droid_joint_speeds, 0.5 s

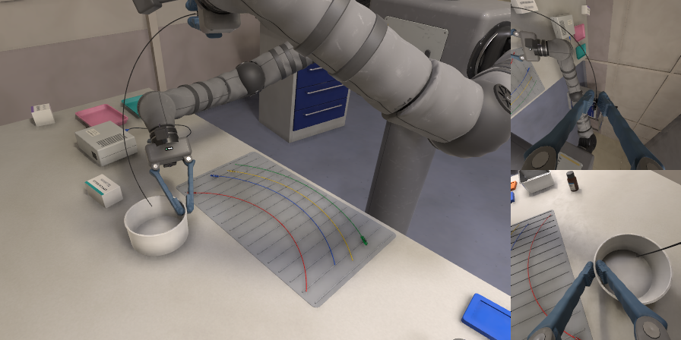R joints 61 18 -51 56 -112 88 -91, 679 -28 54, 4 73 -68, 100 -5 0, 2. L joints 89 21 -50 61 -84 98 9, 614 -16 462, -13 -93 -35, -8 -34 94, 8. Camera 819 574 567, -39 -73 -56, -88 47 1

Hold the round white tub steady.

[0.00, 0.00, 0.00, 0.00, 0.00, 0.00, 0.00, 1.00, -0.03, 0.01, -0.02, 0.03, -0.02, -0.01, -0.02, 1.00]
